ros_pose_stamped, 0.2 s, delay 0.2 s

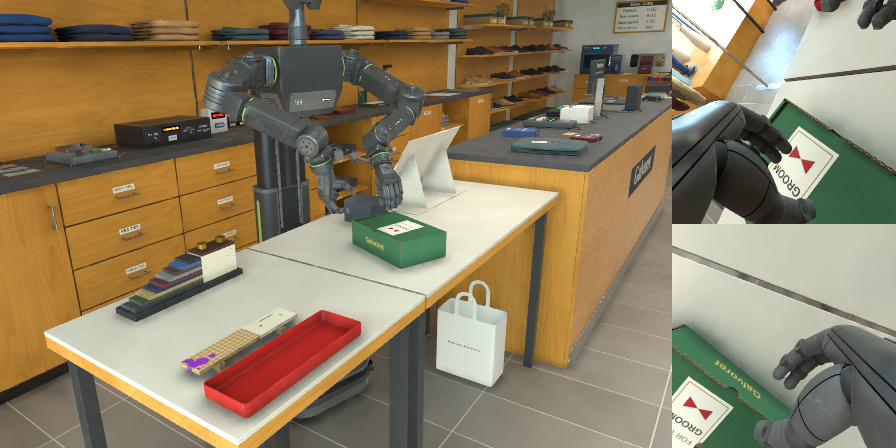R 552 -210 977, 13 84 -53, -8 -53 -85, 36, tips 12 15 104, 20 63 105, 5 64 105, -9 34 56, -18 33 50. L 553 -72 940, 1 0 -100, -92 40 -1, 43, tips 13 -12 105, 18 -67 105, 4 -67 106, -11 -67 102, -23 -70 91. Base. Camera 1656 -1131 1372, -75 59 -31, 63 78 -3
right_pose: {position: {x: 0.5524, y: -0.2105, z: 0.9769}, orientation: {x: -0.873, y: 0.068, z: -0.037, w: 0.481}}
right_gripper: {position: 0.0363}
right_thumb: {thumb_x: 0.0120, thumb_y: 0.0146, thumb_z: 0.1043}
right_index: {index_x: 0.0200, index_y: 0.0633, index_z: 0.1050}
right_middle: {middle_x: 0.0053, middle_y: 0.0636, middle_z: 0.1051}
right_ring: {ring_x: -0.0085, ring_y: 0.0335, ring_z: 0.0557}
right_little: {little_x: -0.0182, little_y: 0.0325, little_z: 0.0502}
left_pose: {position: {x: 0.5526, y: -0.0722, z: 0.9405}, orientation: {x: -0.547, y: 0.837, z: -0.001, w: 0.006}}
left_gripper: {position: 0.0426}
left_thumb: {thumb_x: 0.0127, thumb_y: -0.0121, thumb_z: 0.1049}
left_index: {index_x: 0.0176, index_y: -0.0673, index_z: 0.1051}
left_middle: {middle_x: 0.0038, middle_y: -0.0673, middle_z: 0.1056}
left_ring: {ring_x: -0.0107, ring_y: -0.0672, ring_z: 0.1021}
left_little: {little_x: -0.0227, little_y: -0.0696, little_z: 0.0914}
base: {forward: 0.0000, left: 0.0000, turn_left: 0.000}

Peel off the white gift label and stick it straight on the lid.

right_pose: {position: {x: 0.5528, y: -0.2107, z: 0.9765}, orientation: {x: -0.873, y: 0.068, z: -0.037, w: 0.481}}
right_gripper: {position: 0.0367}
right_thumb: {thumb_x: 0.0121, thumb_y: 0.0146, thumb_z: 0.1044}
right_index: {index_x: 0.0199, index_y: 0.0640, index_z: 0.1047}
right_middle: {middle_x: 0.0053, middle_y: 0.0642, middle_z: 0.1052}
right_ring: {ring_x: -0.0086, ring_y: 0.0336, ring_z: 0.0558}
right_little: {little_x: -0.0180, little_y: 0.0325, little_z: 0.0502}
left_pose: {position: {x: 0.4776, y: -0.0331, z: 0.9838}, orientation: {x: -0.547, y: 0.837, z: 0.002, w: 0.002}}
left_gripper: {position: 0.0427}
left_thumb: {thumb_x: 0.0126, thumb_y: -0.0122, thumb_z: 0.1050}
left_index: {index_x: 0.0177, index_y: -0.0673, index_z: 0.1051}
left_middle: {middle_x: 0.0031, middle_y: -0.0677, middle_z: 0.1055}
left_ring: {ring_x: -0.0107, ring_y: -0.0674, ring_z: 0.1021}
left_little: {little_x: -0.0227, little_y: -0.0697, little_z: 0.0914}
base: {forward: 0.0001, left: 0.0000, turn_left: 0.000}
